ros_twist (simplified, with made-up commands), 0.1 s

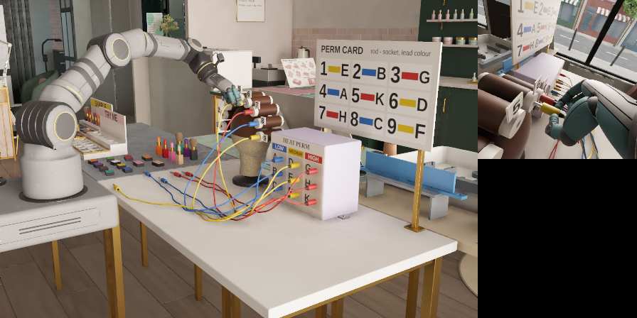R 628 104 260, 47 -4 -88, -9 -100 0, 2, tips 14 28 90, 15 48 92, 6 38 53. Base. Camera -203 -1170 486, 53 81 -25, 83 -55 0

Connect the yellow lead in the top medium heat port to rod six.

twist: {linear: {x: 0.035, y: -0.001, z: 0.003}, angular: {x: 0.00, y: 0.00, z: 0.00}}
gripper: {position: 0.000}
thumb: {thumb_x: 0.000, thumb_y: 0.000, thumb_z: 0.000}
index: {index_x: 0.000, index_y: 0.000, index_z: 0.000}
middle: {middle_x: 0.000, middle_y: 0.000, middle_z: 0.000}
cmd_vel: {linear: {x: 0.000, y: 0.000}, angular: {z: 0.00}}
